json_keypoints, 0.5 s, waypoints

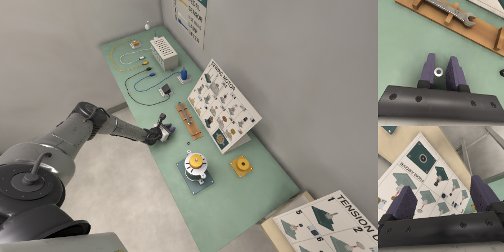R 326 -512 1108, 18 1 -98, -71 69 -13, 94. L 469 457 842, 82 0 -57, 0 -100 0, 22. Base. Head 45 61. Camera 206 46 1732, 34 34 -88, 71 -71 0
{"right": {"points": [304.2, -512.5, 1226.0, 366.7, -550.9, 1115.3, 285.3, -472.4, 1100.8]}, "left": {"points": [370.4, 457.3, 910.4, 469.3, 435.8, 842.4, 469.5, 478.0, 842.5]}, "base": [0.0, 0.0, 0.000], "head": [0.787, 1.066]}

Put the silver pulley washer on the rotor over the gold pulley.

{"right": {"points": [304.1, -512.6, 1226.3, 366.7, -551.0, 1115.6, 285.2, -472.6, 1101.1]}, "left": {"points": [370.8, 457.5, 907.3, 469.8, 442.0, 839.5, 469.9, 472.4, 839.5]}}
